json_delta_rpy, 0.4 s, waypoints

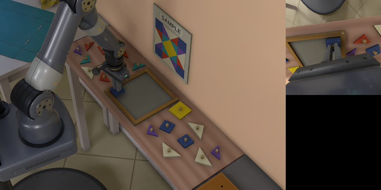R 413 144 45, 1 -1 -100, -35 94 -1, 9. Base. Camera -40 -1082 1496, 28 59 -76, 90 -43 -1

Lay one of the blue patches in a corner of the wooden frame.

{"arm": {"position": {"x": 0.0, "y": 0.0, "z": -14.0}, "rotation": {"roll": 0.5, "pitch": -0.5, "yaw": 0.5}, "grip": 0.00}, "base": {"forward": -0.3, "left": -0.2, "turn_left": 0.0}}
